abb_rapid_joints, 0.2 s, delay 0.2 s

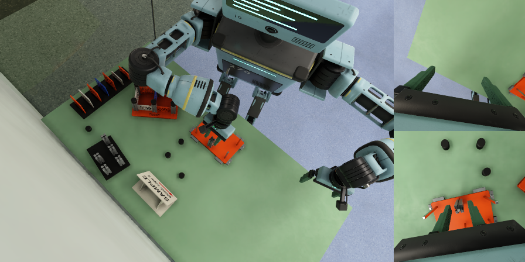R joints 126 18 -97 117 -95 88 -63, 415 -35 90, 19 -7 -98, -31 -95 0, 38. L joints 129 73 -91 113 97 -98 41, 439 385 152, 0 0 -100, 0 -100 0, 110. Torso joints 398. Base. Camera 815 1 1028, -39 -10 -91, -42 90 8
T_ROB_R: MoveAbsJ [125.7,18.2,-97.1,117.0,-95.2,87.7,-63.1], vmax, fine, tool0;
T_ROB_R: g_MoveTo 38.4;
T_ROB_L: MoveAbsJ [129.4,72.9,-91.3,113.3,97.3,-97.8,40.9], vmax, fine, tool0;
T_ROB_L: g_MoveTo 110.0;
Set_torso [397.6];
Set_base [0.0,0.0,0.0];

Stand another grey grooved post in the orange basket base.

T_ROB_R: MoveAbsJ [127.4,29.2,-94.1,111.8,-89.8,89.7,-76.9], vmax, fine, tool0;
